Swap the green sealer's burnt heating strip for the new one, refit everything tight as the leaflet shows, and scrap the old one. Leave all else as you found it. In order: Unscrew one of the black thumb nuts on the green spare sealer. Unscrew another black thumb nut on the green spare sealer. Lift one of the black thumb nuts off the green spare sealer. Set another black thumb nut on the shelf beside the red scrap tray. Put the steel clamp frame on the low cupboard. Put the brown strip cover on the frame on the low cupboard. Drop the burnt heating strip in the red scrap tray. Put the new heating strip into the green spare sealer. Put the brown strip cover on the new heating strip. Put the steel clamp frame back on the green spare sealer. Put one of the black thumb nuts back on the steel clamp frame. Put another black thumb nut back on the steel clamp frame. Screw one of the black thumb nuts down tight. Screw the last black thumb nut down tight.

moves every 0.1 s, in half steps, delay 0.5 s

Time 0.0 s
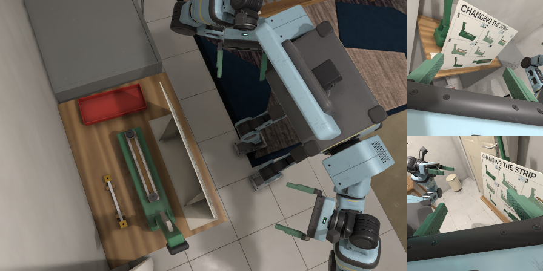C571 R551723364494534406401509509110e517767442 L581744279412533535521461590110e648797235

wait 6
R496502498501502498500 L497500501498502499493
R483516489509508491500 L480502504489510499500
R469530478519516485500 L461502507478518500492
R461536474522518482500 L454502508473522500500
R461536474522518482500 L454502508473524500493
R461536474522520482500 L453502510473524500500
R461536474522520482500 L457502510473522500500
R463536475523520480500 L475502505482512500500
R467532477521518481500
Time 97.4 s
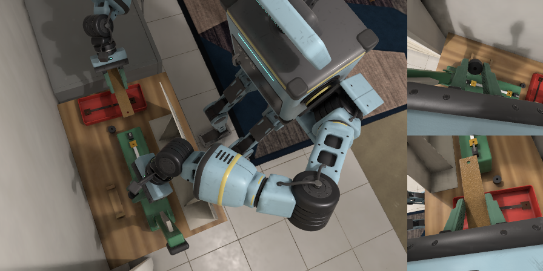C571 R461786379525571434407500464037e479734486 L479744286452584475454501589025e574680273

R534498399
R535500400
R533498401
R533500401
R534500399
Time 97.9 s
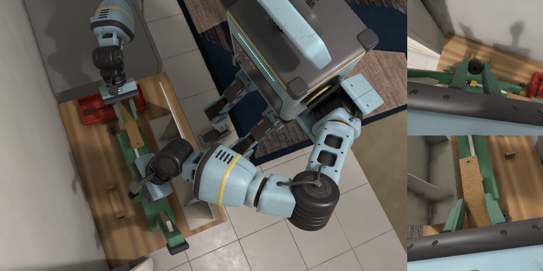C571 R470786351525571434407500464037e472740465 L479744286452584475454501589025e574680273

R532502405
R523506436
R510510468
R501508491
hold
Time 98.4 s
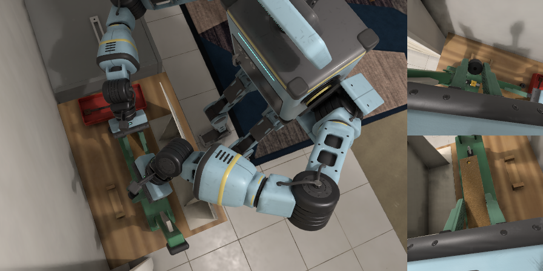C571 R479786324525571434407500464037e470743439 L479745286452584475454501589025e574680273

hold
hold
R500506500500498500500e498496499
R498512499
R498520499
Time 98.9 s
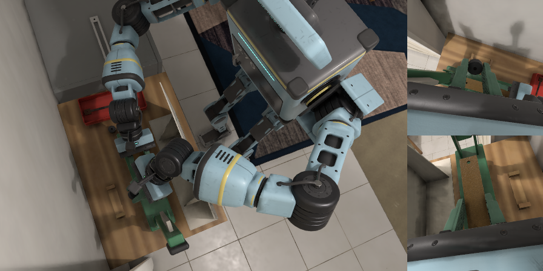C571 R482788311525571434407499465037e472745425 L479745286452584475454501589025e574680273

R500524500
R500518500
hold
hold
hold
R500512500
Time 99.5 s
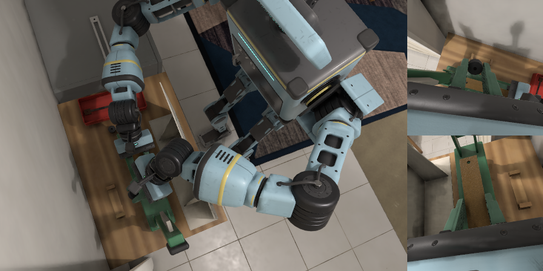C571 R482790311525571434407499464037e473745424 L479745285452584475454501589025e574680273

R500524500500500500517
R500520500
hold
hold
hold
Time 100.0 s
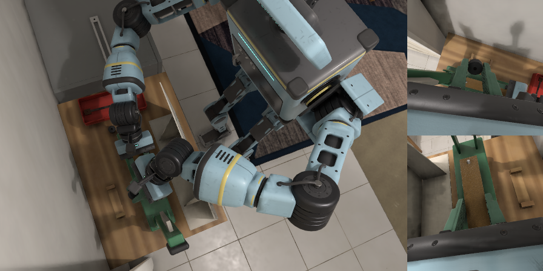C571 R482793311525571434407499464037e473746424 L479744285452584475454501589025e574680273

hold
R497470508
R492444521
R482450553
R475478585
R466492598
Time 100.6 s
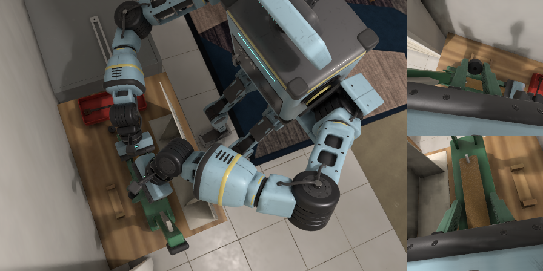C571 R482796311525571434407499464054e474748424 L479744285452584475454501589025e574680273

R467498599
R468500598
R468500598
R468500598e509482589
R467500596501500498497
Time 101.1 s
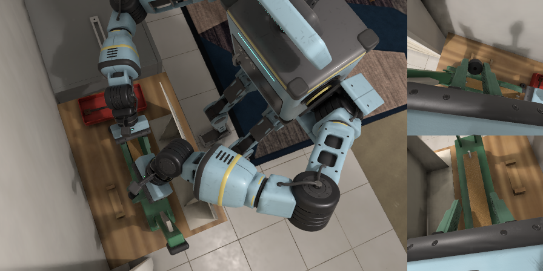C571 R478787325525571434407499464054e470744435 L479745285452584475454500589025e574680273

R467500596
R467502596
R467502596500500500500
R468502598
R467500596
